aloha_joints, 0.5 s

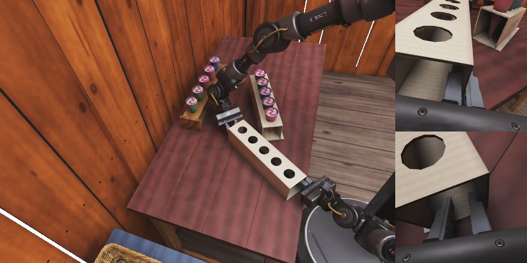R joints 55 38 -128 35 1 70 -144, 476 -383 18, -11 77 -63, 99 15 1, 21. L joints 34 9 -121 74 39 0 -135, 338 -139 42, 33 -92 -20, -94 -34 -1, 2. Torso joints 876. Base. Camera 684 295 899, -5 -66 -75, -97 22 -12
[0.594, 0.153, -2.107, 1.296, 0.686, 0.006, -2.353, 0.02, 0.965, 0.664, -2.227, 0.616, 0.023, 1.223, -2.522, 0.19, 0.876, 0.000, 0.000, 0.000]

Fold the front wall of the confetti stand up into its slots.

[0.599, 0.146, -2.106, 1.278, 0.672, 0.008, -2.347, 0.00, 0.947, 0.646, -2.222, 0.580, 0.020, 1.225, -2.519, 0.19, 0.876, 0.000, 0.000, 0.000]
